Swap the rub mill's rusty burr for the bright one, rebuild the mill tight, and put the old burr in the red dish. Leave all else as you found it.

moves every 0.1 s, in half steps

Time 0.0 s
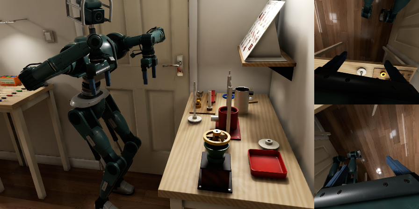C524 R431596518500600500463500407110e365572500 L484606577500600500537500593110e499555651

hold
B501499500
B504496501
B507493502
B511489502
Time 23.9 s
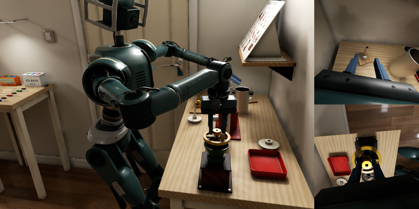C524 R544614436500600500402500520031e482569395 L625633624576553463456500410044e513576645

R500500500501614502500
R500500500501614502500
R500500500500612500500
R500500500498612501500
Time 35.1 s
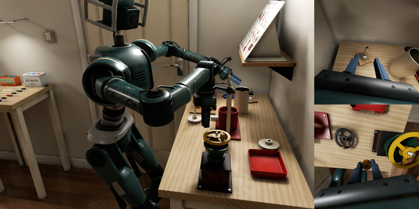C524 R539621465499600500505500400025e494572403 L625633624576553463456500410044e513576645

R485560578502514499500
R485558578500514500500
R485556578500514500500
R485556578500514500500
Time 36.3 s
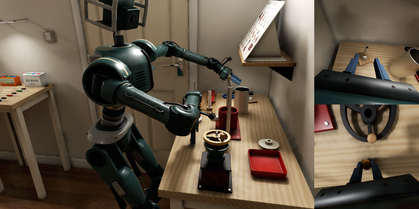C524 R533660499499600500484500401025e512595428 L626633624576553463456500410044e513576645

R500512500
hold
R500500500
hold
R500500500500500500510
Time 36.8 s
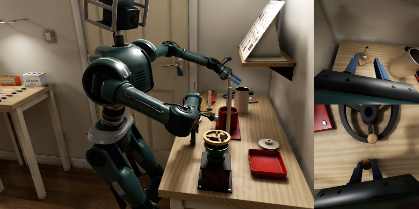C524 R533662499500600500484500401027e512595428 L626633624576553463456500410044e513576645

hold
hold
hold
R500494500
R500472500
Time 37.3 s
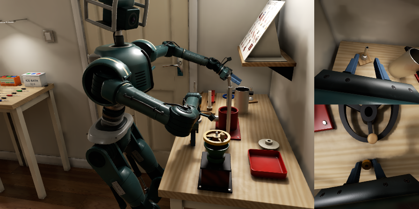C524 R533661499500600500484500401035e512595428 L626633624576553463456500410044e513576645

R500444497500500500540
R502420493500502500540
R503406485500504500540
R505402471500506500540
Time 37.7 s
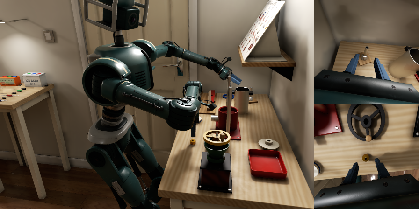C524 R533646498500600500483500401053e513587425 L626633624576553462456500410044e513576645

R508408455500510500540
R512420437500514500540
R515430425498518501539
R516442416498520501500
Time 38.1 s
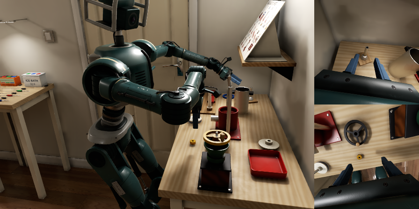C524 R535627485500600500473500404089e507578415 L626633624576553462456500410044e513576645

R518448412500522500500
R518452410500522500500
R518452410498522501500
R518452410498522501500
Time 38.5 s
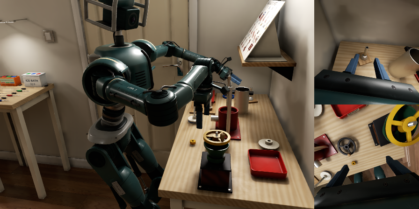C524 R539616465500600500458500409110e496572405 L625633624576553462456500410044e513576645

R519452408500522500500
R518452407499522498500
R518456410499520498500
R515480419498518501500
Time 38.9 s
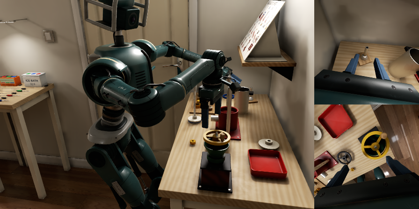C524 R543606445500600501443501418110e487569398 L625633624576553462456500410044e513576645

R514510430498516501500
R508546458500510500500
R502568486e485520491
R500562500
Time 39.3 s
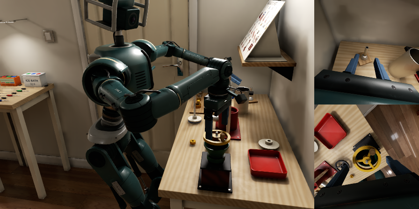C524 R544614436500600501437500422110e482572396 L625633624576553463456500410044e513576645

R501542502
R501522502
R500506500
hold
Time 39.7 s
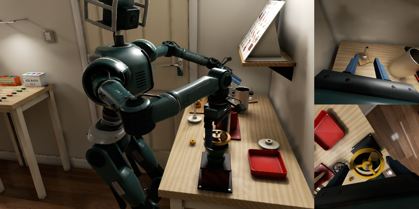C524 R544620436500600500437500422110e482574395 L626633624576553463456500410044e513576644

R500500500500502500460
R500500500500502500460
R500500500500500500460
R500500500500500500460
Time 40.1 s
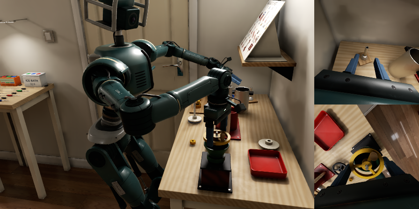C524 R544620436500600500437500422090e481574395 L626633624576553463456500410044e513576644

R500500500500500500460
R501498502500500500490
R501498502500500500490
R501498502500500500490
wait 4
R501486502
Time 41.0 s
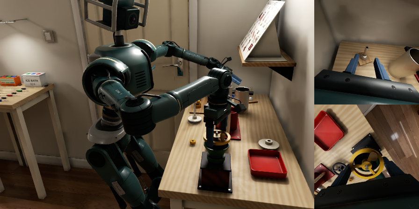C524 R544620436499600500437500423090e482574395 L626633624576553463456500410044e513576644

R501470502
R501452502
R499444506
R485456527500496500500
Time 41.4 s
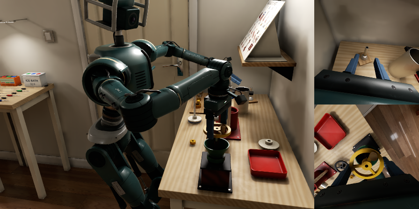C524 R544611436500600500437500423090e483571396 L626633624576553463456500410044e513576644

R471480553500492500500
R462514568500490500500
R460542575500490500500
R458556576500490500500
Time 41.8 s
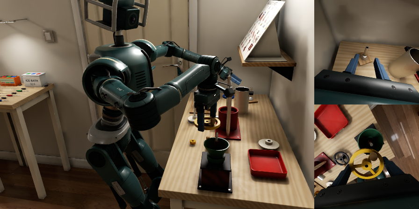C524 R537613450500600500442500419090e485571397 L625633624576553463456500410044e513576645

R458558576501488502500
R462564571501490502500e526522517
R465572566500492500500
R471580553502492499500
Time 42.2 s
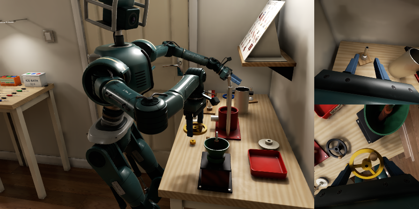C524 R529627465500600499448499414090e491577401 L626633624576553463456500410044e513576644

R477588541503494500500
R485596527501496502500
R492598516500498500500
R498592507
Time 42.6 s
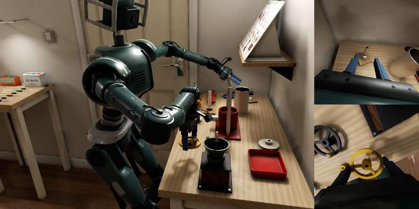C524 R526648472499600500451500413090e493588404 L626633624576553463456500410044e513576644

R498580501
R500556500
R500532500
R500514500
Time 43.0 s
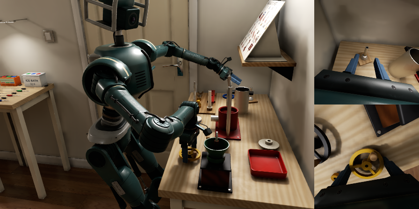C524 R525661472500600500451500413090e492594406 L626633624576553463456500410044e513576644

hold
hold
hold
R500500500500500500511
hold
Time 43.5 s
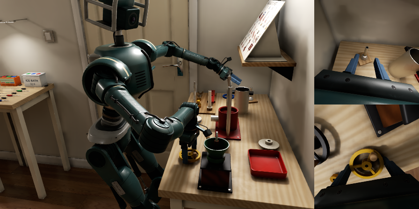C524 R525662472500600500451500413096e492594406 L626633624576553463456500410044e513576644

hold
hold
R500486500500500500509
R500460500
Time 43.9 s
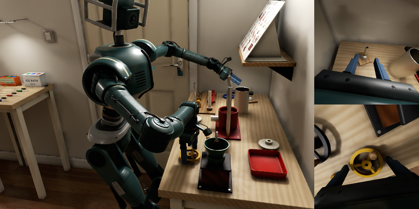C524 R525661472500600500451500413109e492594406 L626633624576553463456500410044e513576644

R502434496
R504416489
R510408480
R517410466
